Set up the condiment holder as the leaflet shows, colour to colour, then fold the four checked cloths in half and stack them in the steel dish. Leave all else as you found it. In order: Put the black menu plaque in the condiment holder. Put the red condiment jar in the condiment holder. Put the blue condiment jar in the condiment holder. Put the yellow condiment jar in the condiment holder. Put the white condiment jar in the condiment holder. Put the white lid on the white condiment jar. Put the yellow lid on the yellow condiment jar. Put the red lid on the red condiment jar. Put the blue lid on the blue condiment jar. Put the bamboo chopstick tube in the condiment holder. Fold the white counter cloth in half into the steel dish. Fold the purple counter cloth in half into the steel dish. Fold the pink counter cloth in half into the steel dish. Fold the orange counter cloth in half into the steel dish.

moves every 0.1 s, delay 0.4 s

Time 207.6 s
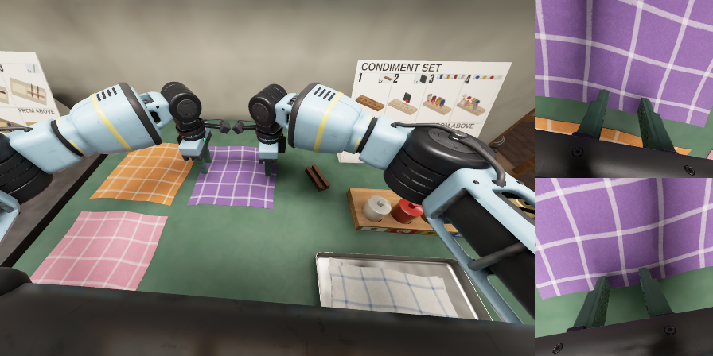C552 R502607349500600500506500600036e562549300 L451607351500600500494500400036e395551298 E504552

R500505500 L500505500
R500504500 L500504500
hold
hold
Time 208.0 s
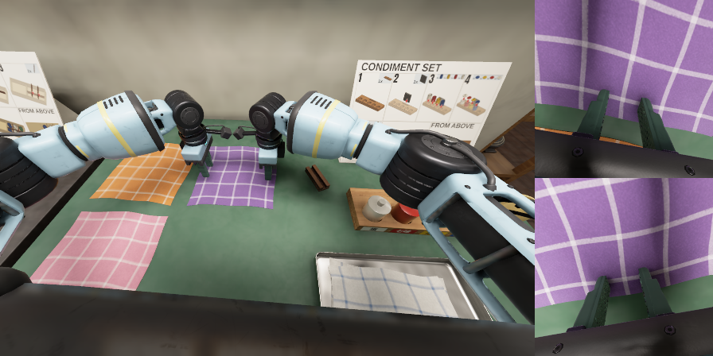C552 R502611349500600500506500600036e561552300 L451611352500600500494500400036e395553298 E504552

hold
R500502500500500500494 L500502500500500500495
hold
hold
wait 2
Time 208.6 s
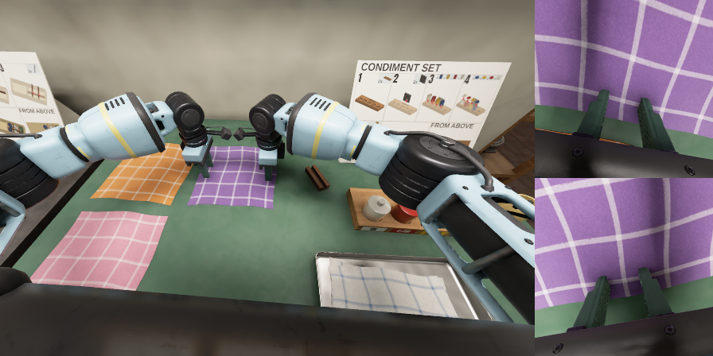C552 R502612349500600500506500600036e561553300 L451612352500600500494500400036e395553298 E504552

hold
hold
hold
R500502500500500500495 L500502500499500500494
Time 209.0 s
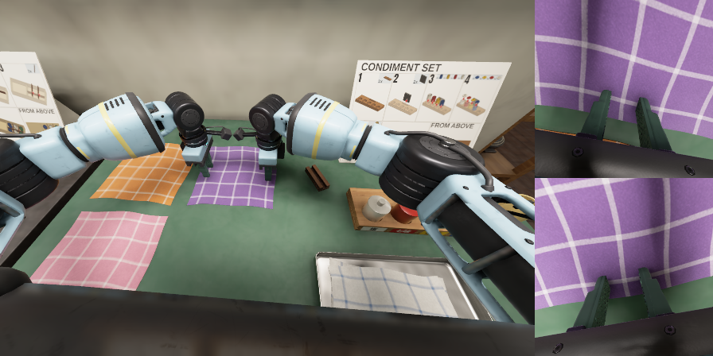C552 R502612349500600500506500600035e561553300 L451612352500600501494501400031e395553298 E504552

hold
hold
hold
R500502500500500500494 L500502499500500500495
hold
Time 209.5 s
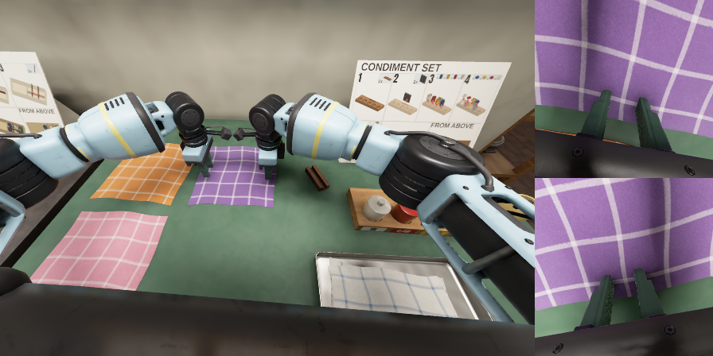C552 R502612349500600500506500600026e561553300 L451612352500600500494500400029e395553298 E504552

hold
R501502501500500500495 L500502500499500500495
hold
hold
